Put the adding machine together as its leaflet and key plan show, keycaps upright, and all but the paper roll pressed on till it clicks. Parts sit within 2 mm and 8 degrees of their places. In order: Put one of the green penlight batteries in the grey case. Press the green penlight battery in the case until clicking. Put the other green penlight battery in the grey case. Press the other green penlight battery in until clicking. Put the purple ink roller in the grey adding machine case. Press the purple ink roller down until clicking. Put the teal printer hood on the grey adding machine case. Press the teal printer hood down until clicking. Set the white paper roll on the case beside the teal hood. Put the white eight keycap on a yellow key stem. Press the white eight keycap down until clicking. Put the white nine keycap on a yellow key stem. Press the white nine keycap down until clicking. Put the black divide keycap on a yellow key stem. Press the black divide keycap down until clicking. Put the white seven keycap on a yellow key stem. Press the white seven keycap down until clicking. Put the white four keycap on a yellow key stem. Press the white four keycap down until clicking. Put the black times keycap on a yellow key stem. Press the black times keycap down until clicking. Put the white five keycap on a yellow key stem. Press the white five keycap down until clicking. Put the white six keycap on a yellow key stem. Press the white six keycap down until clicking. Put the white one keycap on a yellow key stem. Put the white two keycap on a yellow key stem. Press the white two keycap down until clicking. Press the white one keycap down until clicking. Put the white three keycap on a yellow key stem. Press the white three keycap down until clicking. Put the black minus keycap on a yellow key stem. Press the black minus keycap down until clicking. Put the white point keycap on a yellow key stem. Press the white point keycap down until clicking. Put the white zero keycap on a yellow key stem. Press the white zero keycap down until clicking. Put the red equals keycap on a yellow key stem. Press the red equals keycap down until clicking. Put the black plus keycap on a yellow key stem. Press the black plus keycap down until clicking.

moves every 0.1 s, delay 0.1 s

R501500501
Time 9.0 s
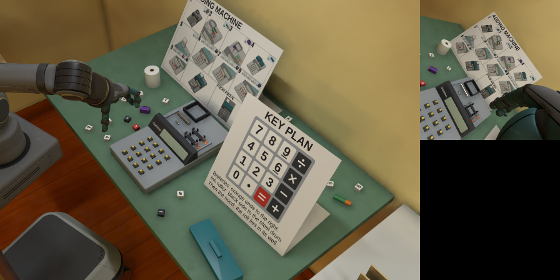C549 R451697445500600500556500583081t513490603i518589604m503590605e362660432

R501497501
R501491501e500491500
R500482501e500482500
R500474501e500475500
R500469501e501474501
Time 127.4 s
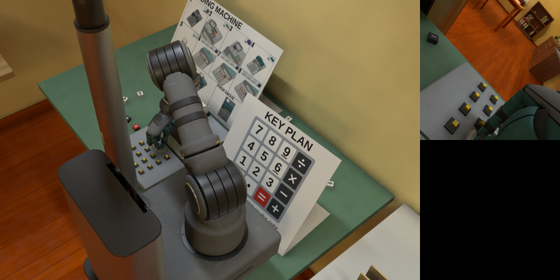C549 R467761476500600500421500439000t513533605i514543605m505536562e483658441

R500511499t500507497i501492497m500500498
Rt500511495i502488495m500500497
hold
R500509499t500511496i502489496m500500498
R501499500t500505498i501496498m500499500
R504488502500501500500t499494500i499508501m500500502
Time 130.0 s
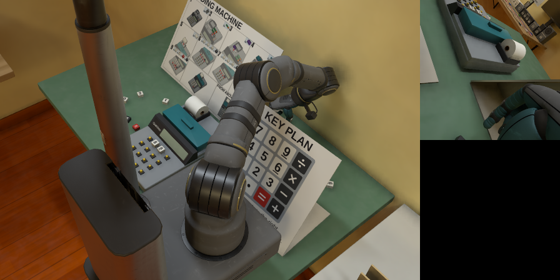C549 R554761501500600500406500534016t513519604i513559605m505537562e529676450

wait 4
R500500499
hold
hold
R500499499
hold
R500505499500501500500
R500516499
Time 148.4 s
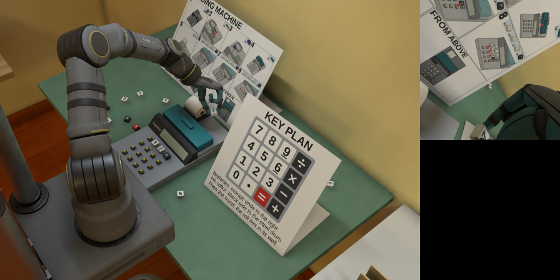C549 R501743496512591459596500528005t513528605i513553605m506538553e433656451

B455545501
B458542501
B462538500
B467532500
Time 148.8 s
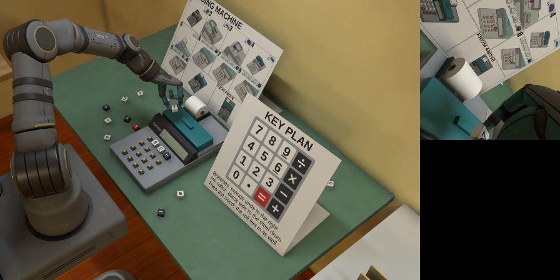C549 R474743499512591459596500528005t513528605i513553605m506538553e406656455

B473527500
B479521500
R502500500 B485515500
B492508500
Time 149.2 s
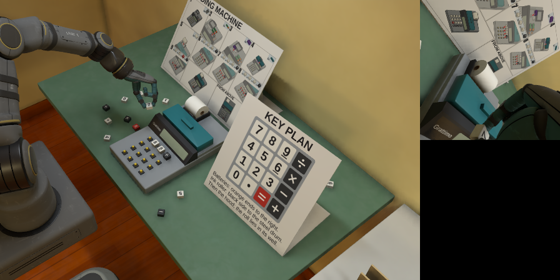C549 R457743501512591459596500528005t513528605i513553605m506538553e389656457

hold
hold
hold
hold
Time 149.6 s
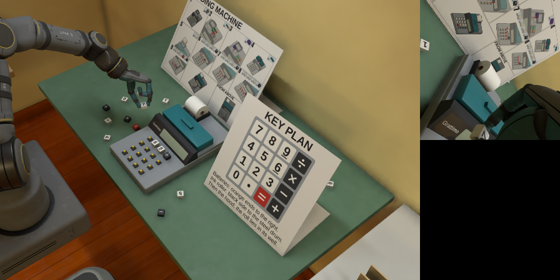C549 R454743501512591459596500528005t513528605i513553605m506538553e387656457

hold
hold
R503506494500505500500
R505512489500513500500
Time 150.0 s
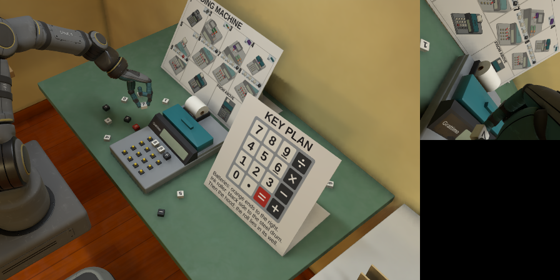C549 R454743502512591459596500528005t513528605i513553605m506538553e387656457

R508517485500528500500
R509518485500541500500
R509518485500550500500
R508518484500554501500
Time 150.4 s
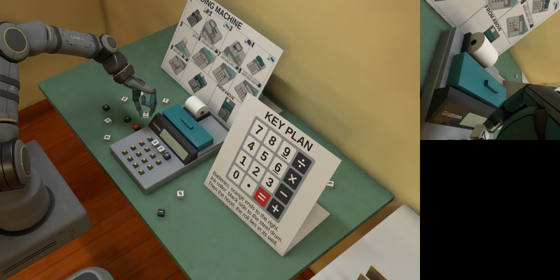C549 R456749497497591458600499490005t513528605i513553605m506538553e390662462

R508519483500553501500
R509519482500549501500
R508517484500538500500
R506514487500526500500
